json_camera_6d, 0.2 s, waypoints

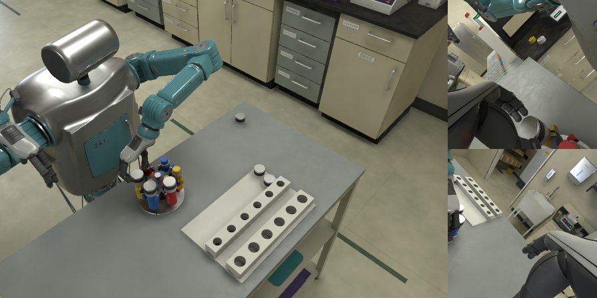R -467 53 931, 0 71 70, 82 40 -41, 96, tips 15 -12 123, 21 106 124, 4 106 125. L -272 71 1159, 1 72 69, 68 -51 53, 41, tips 15 -19 124, 21 -75 125, 4 -75 125. Base. Camera 1016, 1 -71 -70
{"right": {"position": [-0.467, 0.053, 0.931], "rotation": [0.573, -0.572, 0.587, 0.820, 0.404, -0.406], "gripper": 0.096, "thumb": [0.015, -0.012, 0.123], "index": [0.021, 0.106, 0.124], "middle": [0.004, 0.106, 0.125]}, "left": {"position": [-0.272, 0.071, 1.159], "rotation": [-0.732, -0.467, 0.496, 0.681, -0.508, 0.528], "gripper": 0.041, "thumb": [0.015, -0.019, 0.124], "index": [0.021, -0.075, 0.125], "middle": [0.004, -0.075, 0.125]}, "base": [0.000, 0.000, 0.000]}

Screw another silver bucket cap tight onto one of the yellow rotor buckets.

{"right": {"position": [-0.466, 0.053, 0.932], "rotation": [0.564, -0.578, 0.590, 0.825, 0.400, -0.398], "gripper": 0.096, "thumb": [0.015, -0.012, 0.123], "index": [0.021, 0.106, 0.124], "middle": [0.004, 0.106, 0.125]}, "left": {"position": [-0.274, 0.071, 1.159], "rotation": [-0.994, -0.068, 0.090, 0.112, -0.687, 0.718], "gripper": 0.041, "thumb": [0.015, -0.019, 0.124], "index": [0.021, -0.075, 0.125], "middle": [0.004, -0.075, 0.125]}, "base": [0.000, 0.000, 0.000]}
